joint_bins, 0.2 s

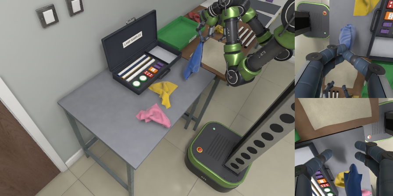R joints -11 -8 132 -12 -86 -164, 439 -177 1062, 0 1 -100, -99 15 0, 40, tips 0 -29 145, 12 28 146, -12 28 147. L joints -28 10 133 -18 -108 -162, 445 61 1163, -3 0 -100, 100 1 -3, 0, tips 0 6 145, 12 -3 147, -12 -5 147. Torso joints 758. Base. Camera 115 1000 1761, 37 -52 -77, -77 -63 5

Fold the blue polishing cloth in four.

128 128 128 128 128 128 82 128 128 128 128 128 128 128 128 128 128 128 128 128 128 128 0 128 128 128 128 128 128 128 128 128 128 128 128 128
